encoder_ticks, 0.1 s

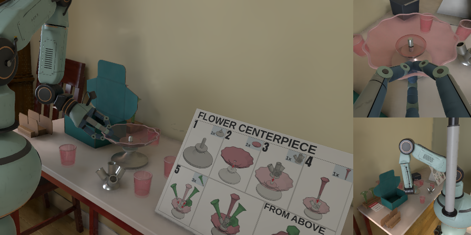R joints -29 50 133 -92 66 -49, 363 -37 879, 41 -79 -45, -86 -17 -47, 0, tips 0 -5 146, 6 4 146, -10 7 146. Torso joints 307. Base. Camera -356 -841 1306, 77 55 -31, 61 -79 9
1715,2617,3562,1005,2794,1487,0,0,-5,146,6,4,146,-10,7,146,307,0,0,2048

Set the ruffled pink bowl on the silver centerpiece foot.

1714,2638,3552,1002,2799,1500,21,0,17,133,-19,-9,127,15,-9,127,307,0,0,2048
